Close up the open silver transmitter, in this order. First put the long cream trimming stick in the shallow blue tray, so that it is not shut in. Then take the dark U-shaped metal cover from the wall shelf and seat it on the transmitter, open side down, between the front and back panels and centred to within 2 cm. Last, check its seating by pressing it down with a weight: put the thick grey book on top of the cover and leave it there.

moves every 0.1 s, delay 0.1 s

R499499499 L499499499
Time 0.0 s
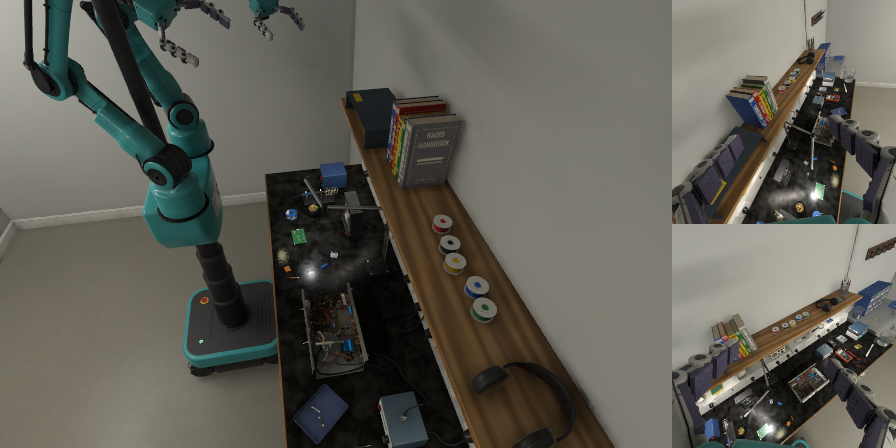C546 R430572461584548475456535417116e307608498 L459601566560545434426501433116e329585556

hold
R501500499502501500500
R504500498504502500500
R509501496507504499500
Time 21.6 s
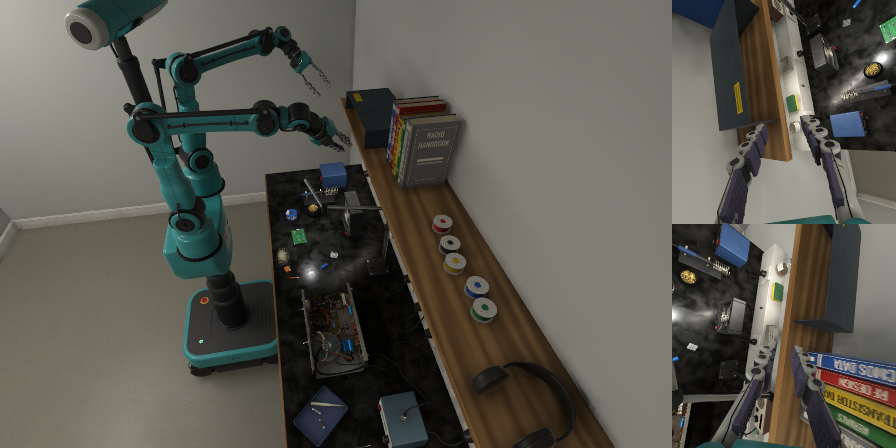C546 R507680526554570547577436508023e365634480 L486677629565571472424563484050e361635576

R515502523 L522510508
R507501512499497499500 L512505502
hold
hold
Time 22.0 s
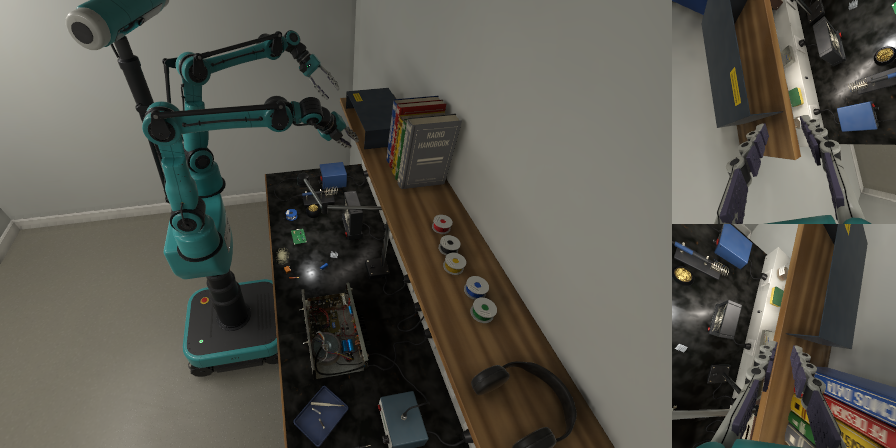C546 R512681534551571548576436514023e373634482 L493681632565571474424564485050e367636581

R500498499
hold
hold
hold
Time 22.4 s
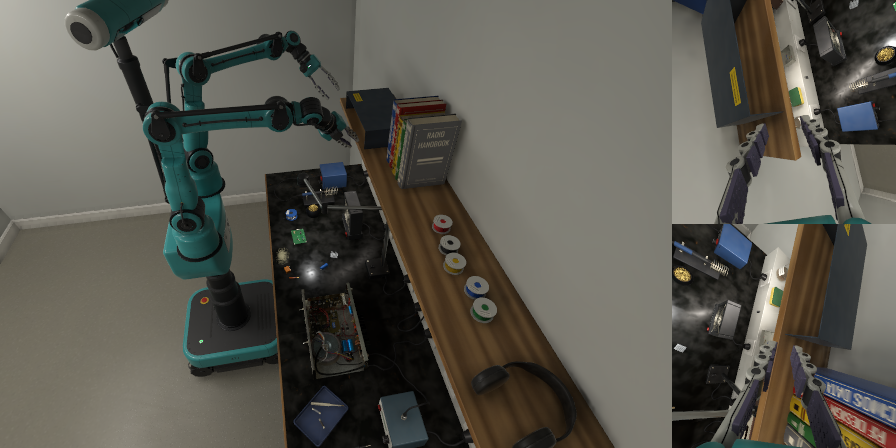C546 R512681534552571548575436514023e374634482 L494681632565571474425564485050e368636581

hold
R498498498 L498497498
R498498497 L497496498
hold
R499499497
hold
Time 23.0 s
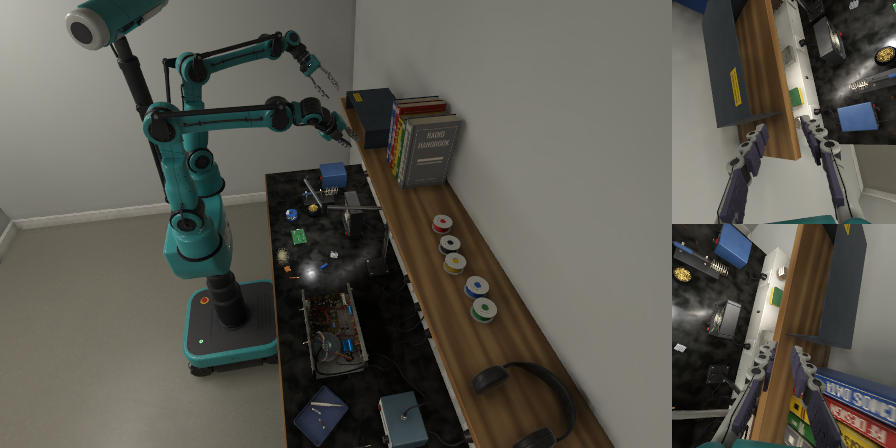C546 R512681534552571548575436514023e374634482 L493681632565571474425564485050e368636581

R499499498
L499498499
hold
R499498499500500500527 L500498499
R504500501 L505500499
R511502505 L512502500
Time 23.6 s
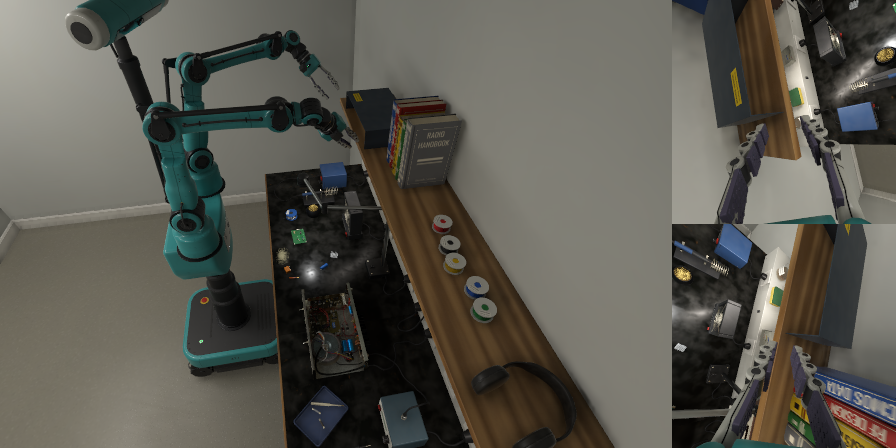C546 R512681533552571548575436514023e374634482 L493681632565571474425564485050e367636581

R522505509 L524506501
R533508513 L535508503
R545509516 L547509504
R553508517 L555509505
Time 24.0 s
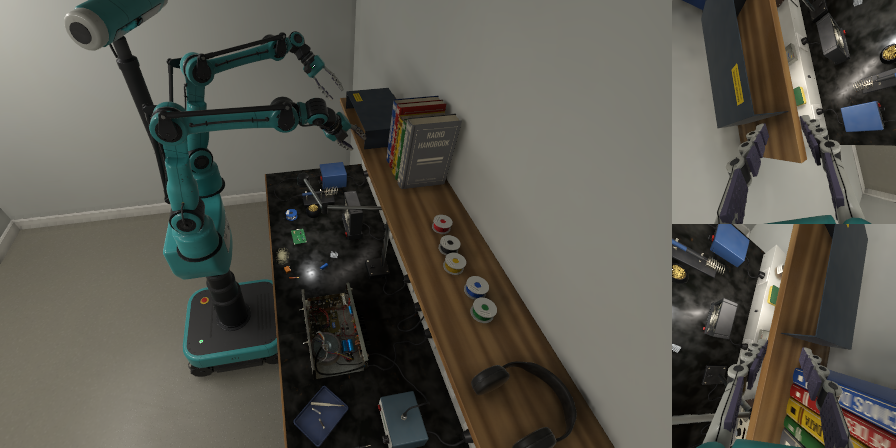C546 R518683536551571548575436514050e380635483 L499683632565571474424564485050e372638584

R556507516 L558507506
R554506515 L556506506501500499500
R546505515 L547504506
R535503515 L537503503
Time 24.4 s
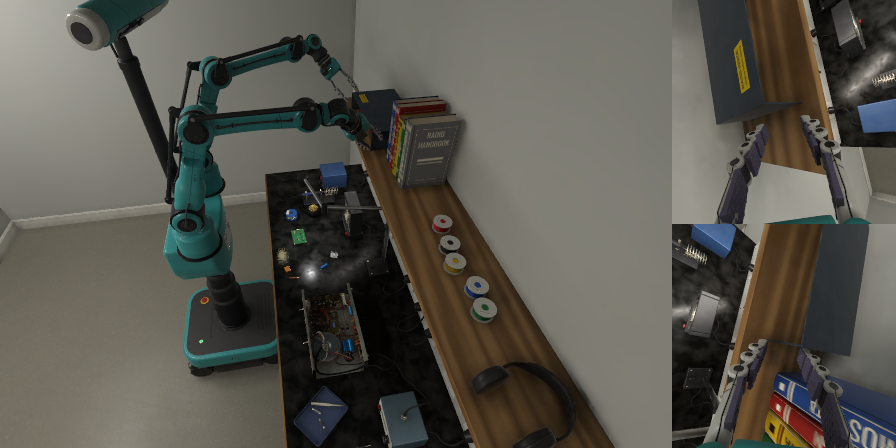C546 R535685540551571547576436514050e397639487 L517685634565572474424564486050e386644591

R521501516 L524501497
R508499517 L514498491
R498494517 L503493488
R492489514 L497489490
